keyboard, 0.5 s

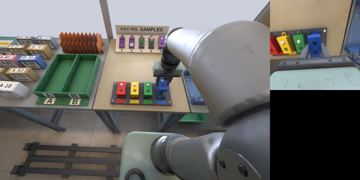R 132 432 318, 0 100 0, 100 0 -3, 39. Camera 512, 0 84 54, 100 0 0

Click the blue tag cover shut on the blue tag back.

> d2 f6 s4 x11
